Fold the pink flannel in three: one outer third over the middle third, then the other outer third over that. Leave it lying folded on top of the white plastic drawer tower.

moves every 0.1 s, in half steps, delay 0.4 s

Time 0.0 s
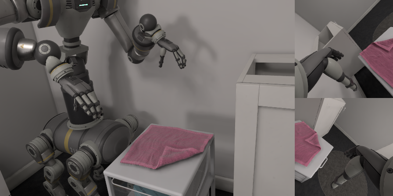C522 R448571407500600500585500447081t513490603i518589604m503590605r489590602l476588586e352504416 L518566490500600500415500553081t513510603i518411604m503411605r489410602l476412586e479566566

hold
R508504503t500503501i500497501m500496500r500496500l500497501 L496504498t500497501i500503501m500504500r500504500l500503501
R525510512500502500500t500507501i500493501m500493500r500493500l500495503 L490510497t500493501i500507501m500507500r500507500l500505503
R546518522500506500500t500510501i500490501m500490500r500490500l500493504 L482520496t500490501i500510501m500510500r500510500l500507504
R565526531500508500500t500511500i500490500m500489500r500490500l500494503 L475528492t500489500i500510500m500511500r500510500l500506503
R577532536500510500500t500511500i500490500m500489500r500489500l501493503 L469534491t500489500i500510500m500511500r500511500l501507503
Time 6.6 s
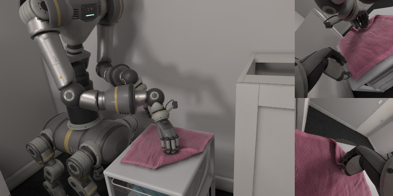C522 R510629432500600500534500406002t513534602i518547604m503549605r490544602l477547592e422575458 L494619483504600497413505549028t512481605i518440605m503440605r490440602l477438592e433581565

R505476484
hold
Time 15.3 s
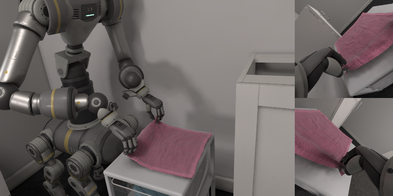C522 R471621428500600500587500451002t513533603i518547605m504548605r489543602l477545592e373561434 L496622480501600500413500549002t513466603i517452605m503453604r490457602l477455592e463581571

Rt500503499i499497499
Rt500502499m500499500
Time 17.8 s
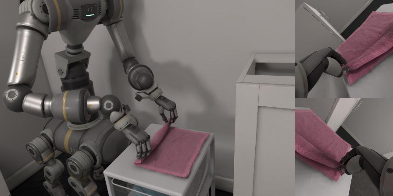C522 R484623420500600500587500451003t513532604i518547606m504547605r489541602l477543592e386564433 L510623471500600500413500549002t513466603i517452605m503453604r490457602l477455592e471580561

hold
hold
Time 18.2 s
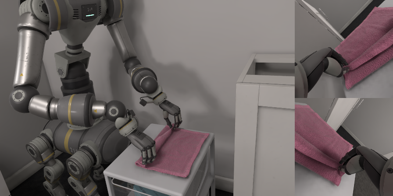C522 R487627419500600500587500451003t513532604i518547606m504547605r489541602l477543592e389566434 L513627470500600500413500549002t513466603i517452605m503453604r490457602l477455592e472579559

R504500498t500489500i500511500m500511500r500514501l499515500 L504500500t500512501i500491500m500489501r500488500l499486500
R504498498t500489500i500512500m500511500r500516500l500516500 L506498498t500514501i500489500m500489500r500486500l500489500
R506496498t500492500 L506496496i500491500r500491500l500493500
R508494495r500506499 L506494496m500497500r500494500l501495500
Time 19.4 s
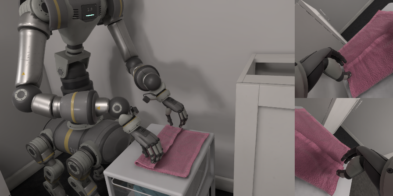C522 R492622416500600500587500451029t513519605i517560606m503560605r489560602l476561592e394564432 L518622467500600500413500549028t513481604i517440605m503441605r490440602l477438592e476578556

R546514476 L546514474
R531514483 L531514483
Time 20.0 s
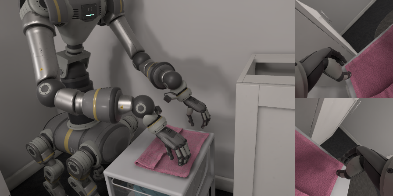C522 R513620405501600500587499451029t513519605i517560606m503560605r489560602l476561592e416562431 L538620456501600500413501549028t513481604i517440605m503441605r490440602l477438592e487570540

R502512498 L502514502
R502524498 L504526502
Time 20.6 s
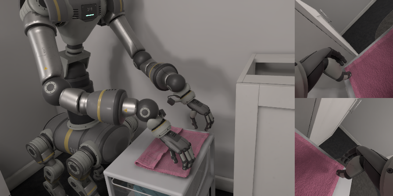C522 R515623404501600500587499451029t513519605i517560606m503560605r489560602l476561592e419562432 L540623455501600500413501549028t513481604i517440605m503441605r490440602l477438592e487569538

L500510502
R500504500
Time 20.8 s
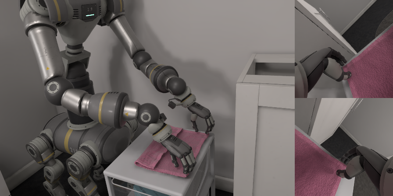C522 R515627404501600500587499451029t513519605i517560606m503560605r489560602l476561592e420562433 L541627455501600499413501548028t513481604i517440605m503441605r490440602l477438592e487568538

Lt499500500
hold
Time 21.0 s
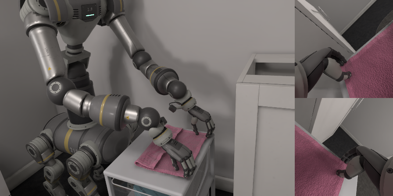C522 R515630404501600500587499452029t513519605i517560606m503560605r489560602l476561592e422563434 L541630455501600499413501549028t513481604i517440605m503441605r490440602l477438592e487568536

Rt500502500i500497500m500499501r500498500l500498500 Lt499499500m500501500r500502500
R498504500t500506500i500494500m500495500r500495500l500495500 Lt500495500i500504500m500505500r500506500l500504500
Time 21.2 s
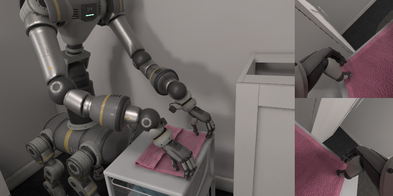C522 R515630404501600499587499452029t513519605i517560606m503560605r489560602l476561592e422562435 L541631455501600499413501549028t513481604i517440605m503441605r490440602l477438592e487568536

Rt500509500i500491500m500492500r500492500l501492500 L498504502t500492500i500508500m500508500r500509500l500507500
R496504502t500511500i500494500m500490500r500492500l501494500 L496504502t500489500i500510500m500510500r500506500l500510500
R494504502t500505500i500493500m500495500l500494500 L496504502t500494500i500505500m500505500r500506500l500505500e504502506
R492504503t500505500m500496500r500496500 L496504504i500504500m500504500l500505499
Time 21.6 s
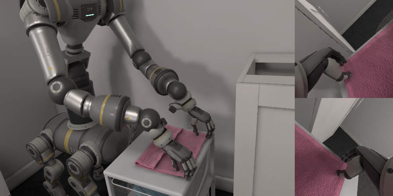C522 R515630404501600499587499452028t513519605i517559606m503560605r489560602l476561592e422562435 L541631455501600499413501549028t513481604i517440605m503441605r490440602l477438592e487568536

Rt500504499i500496499m500499500r500494500l500494500 L496504504t500501500i501500500m500500501r500504500l500504499
R494504502t501509497i500494498m500497499r500493500l500493500 L494504504t500496499i500502500m500501500r500504500l500505500
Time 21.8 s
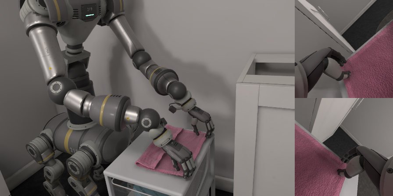C522 R515630404501600499588499452020t513523605i517555606m503555605r489555602l476556592e422563435 L541631455501600499413501549021t513477604i517443605m503445605r489445602l477442592e487568536

R492504503t501512496i500492497m500496499r500494500 L494504504t500492498i500505499m500502499r500504500l500504500
R492504503 L494504504t501490496i500506498m500503498
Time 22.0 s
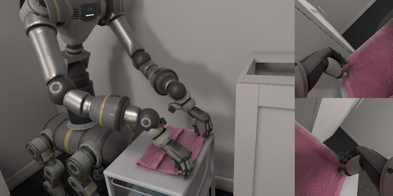C522 R515630404501600499588499452010t513528605i517551606m503550605r489551602l477553592e422563435 L540631455501600499413501548010t513472604i517449605m503450605r489449602l477447592e487568537

R494504501 L494504502t501491497i500505498m500503499r500502500l500502500
R494504501r500499500 L496504502
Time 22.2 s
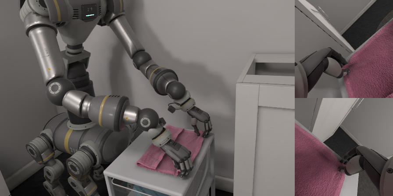C522 R515630404501600499588499452007t513529605i517549606m503549605r489549602l476550592e421563435 L540631455501600499413501548008t513471604i517450605m503451605r489451602l477450591e487569537

R494504501t500507497i499495498l500499500 L496504502
Rt500505498i499496499m500498499
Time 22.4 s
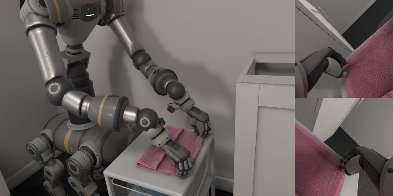C522 R514630405501600499588499452003t513532604i518547605m503548605r489544602l476545592e420563435 L539631456501600499413502548005t513469603i518451605m503451605r489454603l477452592e487569538

R496502500t500504499i500497499m500499500 L496502502m500503499
R494494502t500504499 L496494502
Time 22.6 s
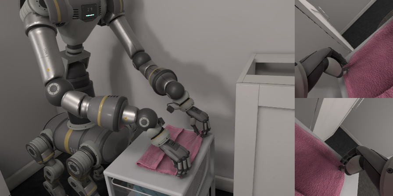C522 R514630405501600499588499452002t513532604i518547605m503548605r489543602l476544592e420564435 L539631456501600499413502548002t514466603i518452604m503452604r489455603l477454592e486569538

R492482505 L492482505
R486470505t500503499 L487470507502500502500r500501500
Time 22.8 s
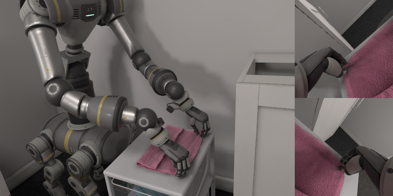C522 R513630405501600499588499452002t513532604i518547605m503548605r489542602l476544592e419564435 L539631456501600499413502548002t514466603i518452604m503452605r489456603l477454592e486569539

R483464507500500502500t500502500i500498500 L483464509
R481468510t500501500 L483468509i499505499
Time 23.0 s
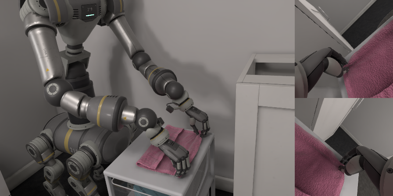C522 R513630405501600499588499452003t513532604i517547605m503548605r489542602l476544592e419564434 L538631456501600499413502548001t514466603i518452604m503452605r489456603l477454592e486570539

R485474509r500499500e475494486 L483476509
R491486507l501499500 L490486505l500501500
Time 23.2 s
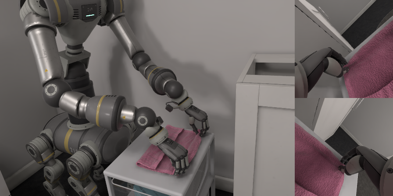C522 R512629406501600500587499452003t513532604i518547605m503548605r489542602l476543592e417564434 L538629457501600499413501548001t514466603i518452604m503453605r489456603l477454592e486570540

hold
Rr500499500
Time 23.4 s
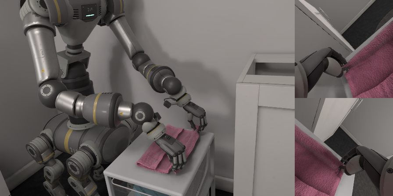C522 R510625406500600499588499452003t513532604i518547605m503548605r489542602l476543592e414564433 L536625458500600500412500548001t514466603i518452604m503453605r489456603l477454592e485571542

Rt500501500
R498500500 L496498502
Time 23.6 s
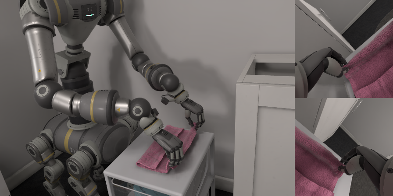C522 R508622408500600499588500452003t513531604i518547606m503548605r489542602l476543592e411563431 L534622459500600500412500548001t513466603i517452605m503453605r489457603l477454592e484572544

R489492507 L489492507i500505498
R475484512 L477484512
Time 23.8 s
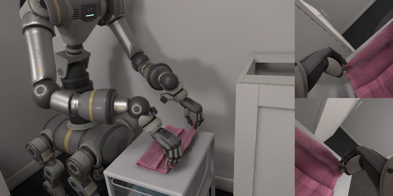C522 R508621408500600500587500452003t513531604i518546606m503548605r489541602l477543592e411563431 L534622459500600500412500548001t513466603i517452605m503453605r489457603l477455592e484572544

R461480519 L461480519
R450484528 L448484526
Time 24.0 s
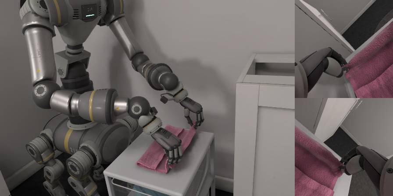C522 R508621408500600500587500452004t513531605i518546606m503547605r489541602l477542592e411563431 L534621459500600500412500548001t513466603i517452605m503453605r489457603l477455592e484572544

R441498533 L443498533e473518542
R440512531 L443512533
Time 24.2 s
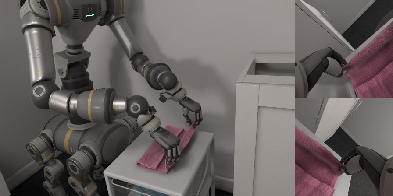C522 R506620409500600500588500452004t513531605i518546606m503547605r489541602l477542592e409563431 L532620460500600500412500548001t513466603i517452605m503453605r489457603l477455592e484573545

R448524528 L448526528
R460532521 L460532521
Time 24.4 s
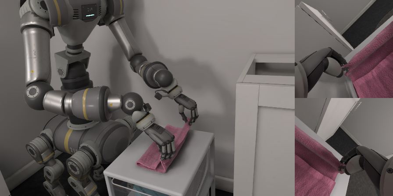C522 R502618411500600499588500452004t513531605i518546606m503547605r489541602l477542592e405563430 L527618462500600500412500548001t513466603i517452605m503453605r489457603l477455592e482575548

R473530514 L473530514
R483524509 L485524509
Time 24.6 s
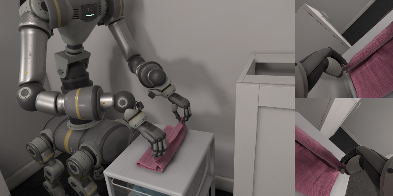C522 R495618415500600499587500452004t513531605i518546606m503547605r489541602l477542592e398563430 L521618466501600500412500548001t513466603i517452605m503453605r489457603l477455592e479577553

R492514505 L492514505
hold
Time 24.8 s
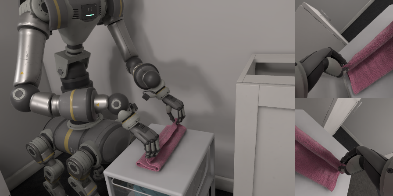C522 R490621418500600500588500452004t513531605i518546606m503547605r489541602l477542592e392564431 L516621469500600500412500548001t513466603i517452605m503453605r489457603l477455592e475578557

hold
hold
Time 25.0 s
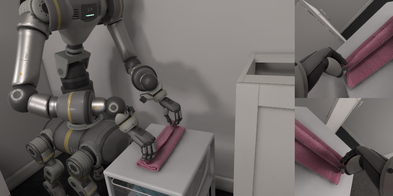C522 R487624419500600500588500452004t513531605i518546606m503547605r489541602l477542592e389565433 L513624470500600500412500548001t513466603i517452605m503453605r489457603l477455592e473579559

Rt500498501i500503501m500503501r500504501l498503501 L500500500t500497500i500501500m500499501r500496501l499497501
R498500500t499482502i500519503m500518503r499518504l496515502 L498500500t499516504i501484504m500482504r499484503l497484502
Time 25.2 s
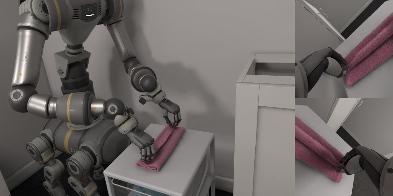C522 R487625420500600500587500452004t513531605i518546606m503547605r489541602l477542592e388565433 L513625471500600500412500548001t513466603i517452605m503453605r489457603l477455592e472580559

R496500502t500465500i500535501m500536501r498537503l497537498 L496500500t499536502i500468502m500466502r499464502l498466498
R494498502t500463498i499535498m500537499r500543498l499538494 L494498502t500541499i500464498m500464499r500464500l501464494
R494496502i499525495l503527492 L494496502t500530497i500474496m500477498r501474498l502477494
R494494502r502515496l503512495 L494494504m500487498r501486497l502489495
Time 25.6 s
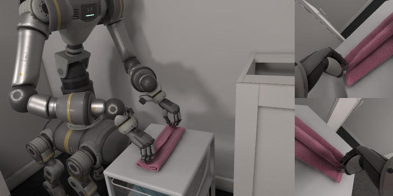C522 R487625420500600500587500452005t513530605i518547606m503548605r489541603l477543592e389565433 L513625471500600500412500548001t513466603i517452605m503453605r489456603l476455592e472580559

R492486503l502505497 L493488507r501492498l501495497
R486476503r501502500l501502499 L491476509e503500512
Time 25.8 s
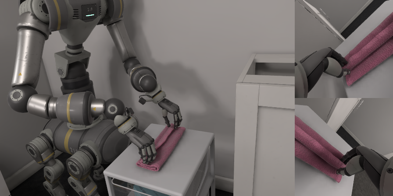C522 R486625420500600500588500452038t512515607i518565609m503565608r488559606l473559594e388565433 L512625471500600500412500548032t513480607i518437609m503436608r488440606l473439594e472580560

R478462504r500501500l501502499 L485462515r500498499e520496522
R468452505l500501500 L480452526e523494532
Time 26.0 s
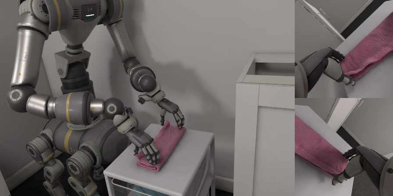C522 R486625420500600500588500452079t513493604i518584606m503586606r488585604l474582589e387565433 L512625471500600500412500548077t513505605i518416606m503416606r489418605l475417589e471580560

R454442500 L473444538e505498540
R441440495 L470440551e483504542
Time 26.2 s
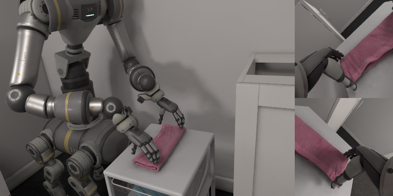C522 R485623420500600500588500452081t513490603i517586605m503589606r489589602l476586587e386564433 L511624472500600500412500548081t513510603i518411604m503411606r489412603l476415587e471580561

R441446493 L474446552e480504544
R447456492 L480456550
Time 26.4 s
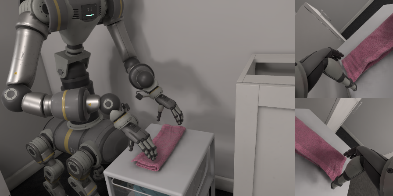C522 R482619421500600500587500452081t513490603i517586605m503589606r490590602l476588586e384563432 L509620473501600500412500548081t513510603i518411604m503410606r490410603l477414587e473580563

R459468493e462452475 L485468539
R471478494 L488478529
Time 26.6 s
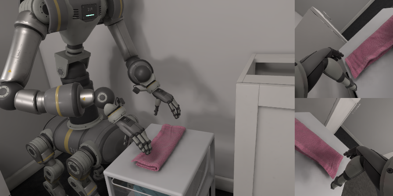C522 R478613421500600499587500452081t513489603i517586605m503589606r489590602l476588586e378559429 L507613477500600500412500548081t513510603i518411604m503410606r490410602l477414587e474579567

R486490495 L495490514
hold
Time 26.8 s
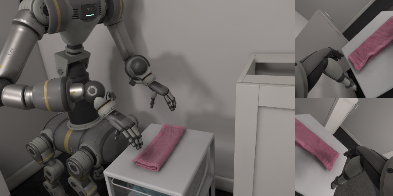C522 R471607420500600499587500452081t513489603i517586605m503589606r489590602l476588586e372553426 L504607483500600500412500548081t513510603i518411604m503410606r490410602l477414587e471580572

hold
hold
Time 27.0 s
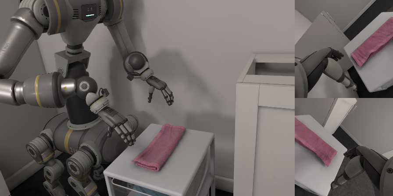C522 R466603420500600499587500452081t513489603i517586605m503589606r489590602l476588586e367548424 L502603488500600500412500548081t513510603i518411604m503410606r490410602l477414587e471580576

hold
hold
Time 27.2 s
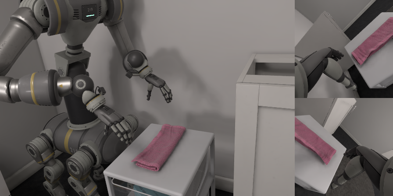C522 R464602419500600500588500452081t513489603i517586605m503589606r489590602l476588586e366546422 L501602490500600500412500548081t513510603i518411604m503410606r490410602l477414587e470580578

R500500500
hold
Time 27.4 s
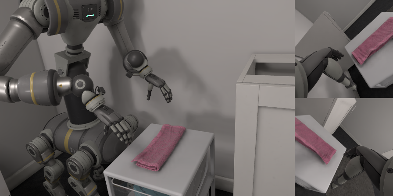C522 R464602419500600500588500452081t513489603i517586605m503589606r489590602l476588586e366546422 L501602490500600500412500548081t513510603i518411604m503410606r490410602l477414587e470580578

hold
hold
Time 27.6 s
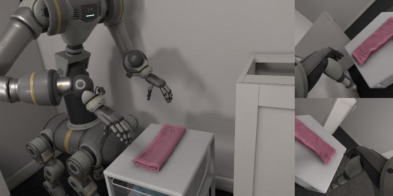C522 R464602419500600500588500452081t513489603i517586605m503589606r489590602l476588586e366546422 L501602490500600500412500548081t513510603i518411604m503410606r490410602l477414587e470580577

hold
hold
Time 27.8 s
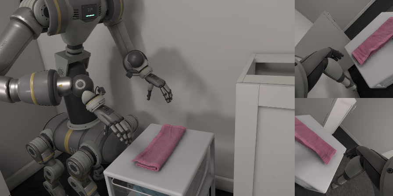C522 R464602419500600500588500452081t513489603i517586605m503589606r489590602l476588586e366546422 L501602490500600500412500548081t513510603i518411604m503410606r490410602l477414587e470580577

hold
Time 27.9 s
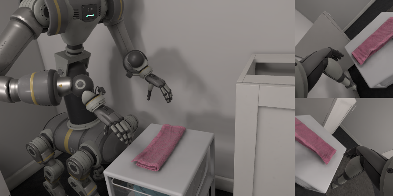C522 R464602419500600500588500452081t513489603i517586605m503589606r489590602l476588586e366546422 L501602490500600500412500548081t513510603i518411604m503410606r490410602l477414587e470580577

hold
hold
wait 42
done
